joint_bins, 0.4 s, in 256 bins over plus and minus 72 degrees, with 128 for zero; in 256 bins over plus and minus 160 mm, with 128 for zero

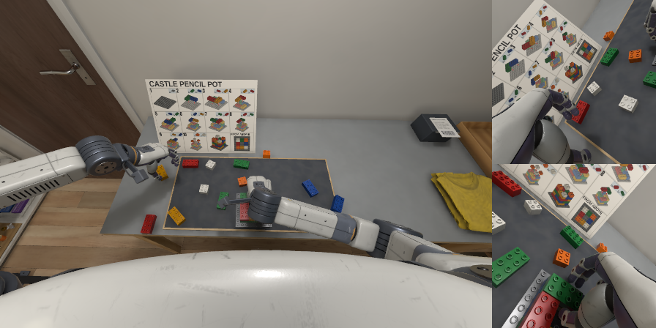R joints 22 26 -71 119 -6 -90 73, 382 -30 57, -1 2 -100, 100 1 -1, 40, tips 15 19 124, 24 74 125, 6 74 125, -10 41 65, -21 39 59. L joints 52 75 -79 121 55 -38 22, 451 260 141, 0 0 -100, -82 57 0, 54, tips 15 -12 125, 24 -81 126, 7 -82 125, -10 -40 66, -21 -39 59. Torso joints 759. Base. Head -1 58. Camera 119 -1 696, 53 -1 -85, -2 -100 0

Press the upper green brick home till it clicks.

132 125 129 129 131 121 127 107 128 128 128 128 128 128 128 128 128 128 128 128 128 128 128 128 128 128 128 128 128 128 144 128 128 128 128 128 128 128 128 128 128 128 128 128 128 128 128 128 128 128 128 128
